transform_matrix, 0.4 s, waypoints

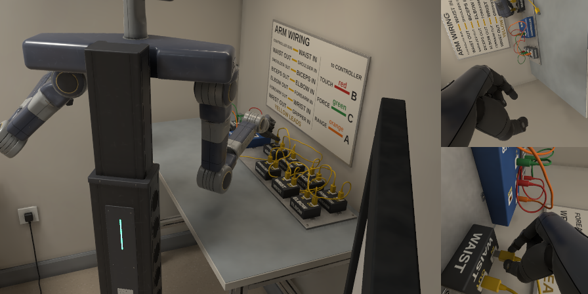R 551 -393 877, 40 -69 -60, 88 47 4, 4, tips 14 31 125, 16 56 126, 7 45 62, -10 43 56, -22 42 51. L 457 242 1053, 85 1 -53, -1 100 0, 20, tips 15 -23 124, 15 -71 126, 6 -44 74, -10 -41 66, -21 -39 60. Base. Camera -1164 -378 1637, 90 11 -43, 13 -99 3
right matrix: -0.255 0.880 0.400 0.551 0.542 0.473 -0.695 -0.393 -0.801 0.040 -0.598 0.877; gripper: 0.004; thumb: 0.014 0.031 0.125; index: 0.016 0.056 0.126; middle: 0.007 0.045 0.062; ring: -0.010 0.043 0.056; little: -0.022 0.042 0.051
left matrix: -0.529 -0.009 0.848 0.457 -0.004 1.000 0.008 0.242 -0.848 0.001 -0.529 1.053; gripper: 0.020; thumb: 0.015 -0.023 0.124; index: 0.015 -0.071 0.126; middle: 0.006 -0.044 0.074; ring: -0.010 -0.041 0.066; little: -0.021 -0.039 0.060
base: 0.000 0.000 0.000

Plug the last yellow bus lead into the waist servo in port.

right matrix: -0.314 0.883 0.349 0.550 0.640 0.468 -0.609 -0.394 -0.701 0.033 -0.712 0.875; gripper: 0.000; thumb: 0.017 0.050 0.119; index: 0.019 0.036 0.118; ring: -0.011 0.043 0.056; little: -0.021 0.041 0.051
left matrix: -0.531 -0.011 0.847 0.457 -0.005 1.000 0.010 0.242 -0.847 0.002 -0.531 1.053; index: 0.015 -0.071 0.125
base: 0.000 0.000 -0.001
